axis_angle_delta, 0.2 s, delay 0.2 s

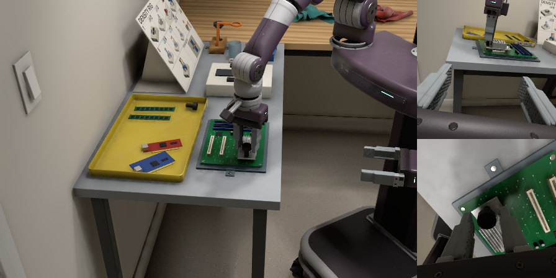R 525 -31 868, 0 0 -100, 56 -83 0, 37. L 315 194 874, 70 -71 -7, -71 -70 -2, 94. Base. Camera 1089 895 1609, -36 -75 -55, -89 46 -3

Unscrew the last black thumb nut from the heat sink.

right position: 0.1 0.0 0.0; rotation: -0.68 0.73 0.02 0.1; gripper: 0.0
left position: 0.0 0.0 0.0; rotation: 0.54 -0.84 -0.02 0.1
base: 0.0 0.0 0.0
